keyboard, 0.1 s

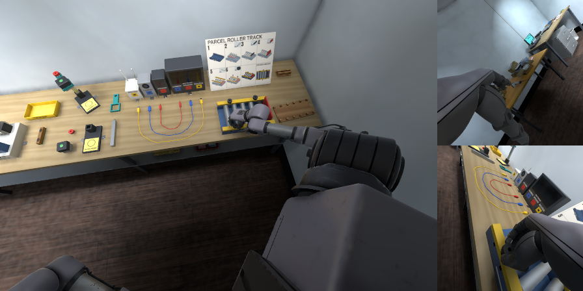R 97 846 466, 1 100 -1, -81 1 58, 22, tips 16 28 124, 22 65 125, 5 66 125, -12 41 57, -27 39 52. L -487 627 -348, 4 89 -45, 36 41 84, 96, tips 15 12 123, 26 -105 124, 5 -106 125, -16 -106 122, -40 -102 103. Base. Head -60 68. Camera 924, 0 93 37, 100 0 0

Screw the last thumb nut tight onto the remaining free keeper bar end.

R> e10 x15
